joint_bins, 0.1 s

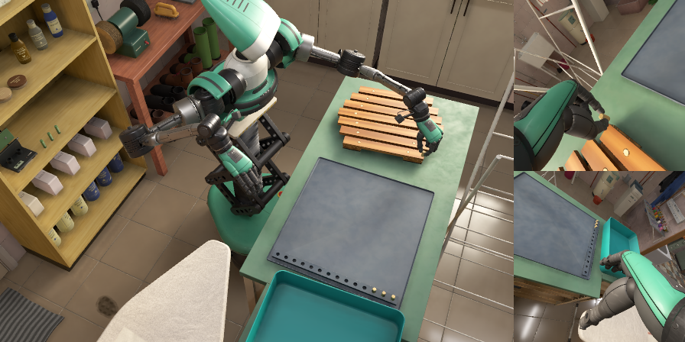R joints 106 110 -67 130 -85 82 -158, 345 -396 272, 0 0 -100, 100 0 0, 96, tips 15 -12 123, 21 106 124, 4 106 125, -12 107 122, -28 104 102. L joints 76 28 -55 57 55 -64 11, 711 209 87, 0 -1 -100, -98 19 0, 1, tips 15 -34 124, 16 -57 126, 6 -44 71, -9 -40 63, -21 -39 57. Torso joints 262. Base. Camera 1011 -1062 1449, -43 47 -77, 78 62 -6

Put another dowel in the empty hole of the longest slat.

128 128 128 128 128 128 127 255 128 128 128 128 128 128 128 128 128 128 128 128 128 128 128 128 128 128 128 128 128 128 0 128 128 128 128 128 128 128 128 128 128 128 128 128 128 128 128 126 132 129
